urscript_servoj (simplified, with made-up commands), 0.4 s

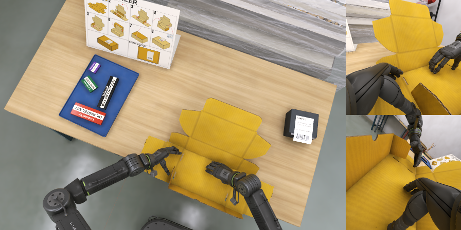R joints 41 28 -53 92 68 -64 -34, 495 -33 813, 2 2 -100, 22 98 2, 81, tips 13 -8 103, 18 89 104, 4 92 105, -11 90 102, -24 88 86. L joints 31 61 -56 108 72 -27 41, 478 162 839, -9 -66 -75, -99 12 1, 81, tips 14 10 103, 18 -89 104, 3 -90 105, -11 -90 102, -23 -88 85. Torso joints 711. Base. Camera 311 114 2165, 26 9 -96, 36 -93 1
right: servoj([0.7170, 0.4847, -0.9336, 1.5978, 1.1878, -1.1195, -0.5940])
right: rq_move(0)
right: set_thumb([0.013, -0.008, 0.103])
right: set_index([0.018, 0.089, 0.104])
right: set_middle([0.004, 0.092, 0.105])
right: set_ring([-0.011, 0.090, 0.102])
right: set_little([-0.024, 0.088, 0.086])
left: servoj([0.5358, 1.0685, -0.9768, 1.8886, 1.2530, -0.4655, 0.7140])
left: rq_move(0)
left: set_thumb([0.014, 0.010, 0.103])
left: set_index([0.018, -0.089, 0.104])
left: set_middle([0.003, -0.090, 0.105])
left: set_ring([-0.011, -0.090, 0.102])
left: set_little([-0.023, -0.088, 0.085])
set_torso([0.711])
set_base([0.000, 0.000, 0.0000])

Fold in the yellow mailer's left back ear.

right: servoj([0.7117, 0.4772, -0.9419, 1.5713, 1.1896, -1.1154, -0.6121])
right: rq_move(1)
right: set_thumb([0.013, -0.007, 0.103])
right: set_middle([0.004, 0.096, 0.105])
left: servoj([0.6402, 0.9992, -0.8687, 1.4331, 1.9947, -0.8284, -0.2070])
left: rq_move(2)
left: set_thumb([0.014, 0.010, 0.104])
left: set_ring([-0.010, -0.090, 0.102])
set_torso([0.710])
set_base([0.000, 0.000, 0.0001])
